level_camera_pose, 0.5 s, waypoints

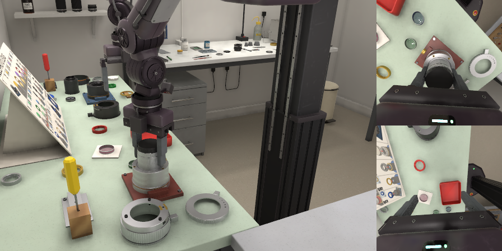R -186 297 985, 0 100 0, 91 0 41, 110. L -87 384 697, 0 100 0, 84 0 -54, 58. Base. Camera 471, 0 40 92, 100 -1 0
R453574496500600500591500541110 L478596424500600500584500446058 B500500500

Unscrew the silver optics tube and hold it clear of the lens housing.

L478596424500600500596500529041
